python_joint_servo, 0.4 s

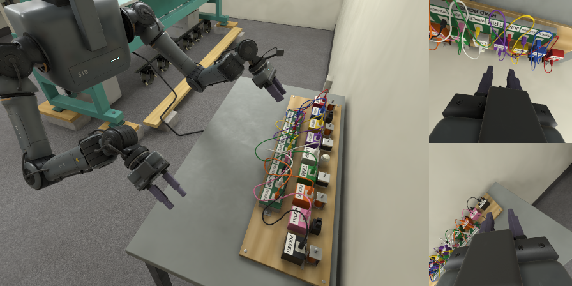R joints 24 20 -19 112 -7 -69 63, 656 -200 199, 89 0 -45, -22 -88 -43, 33. L joints 39 18 -16 99 68 -95 142, 653 361 213, 68 20 -71, -28 96 0, 33. Torso joints 386. Base. Camera 952 -418 734, -45 57 -69, 79 62 0
right.servo_j([0.425, 0.348, -0.334, 1.955, -0.131, -1.207, 1.095])
right.gripper.move(0.033)
left.servo_j([0.672, 0.311, -0.283, 1.721, 1.189, -1.657, 2.472])
left.gripper.move(0.033)
torso.move(0.386)
base.move(0.000, 0.000, 0.000)

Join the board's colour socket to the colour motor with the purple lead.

finish()
